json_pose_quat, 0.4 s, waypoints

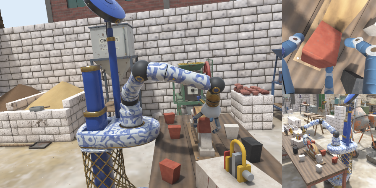R 489 -167 151, -5 46 -88, 100 4 -4, 83, tips 0 -63 146, 37 22 146, -37 22 146. Base. Camera 315 -1155 524, -15 97 -19, 99 14 -8
{"arm": {"position": [0.489, -0.167, 0.151], "rotation": [0.186, -0.677, -0.696, -0.151], "gripper": 0.083, "thumb": [0.000, -0.063, 0.146], "index": [0.037, 0.022, 0.146], "middle": [-0.037, 0.022, 0.146]}, "base": [0.000, 0.000, 0.000]}

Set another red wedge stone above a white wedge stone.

{"arm": {"position": [0.491, -0.189, 0.194], "rotation": [0.187, -0.678, -0.695, -0.152], "thumb": [0.000, -0.062, 0.146], "index": [0.038, 0.022, 0.146], "middle": [-0.037, 0.021, 0.147]}}
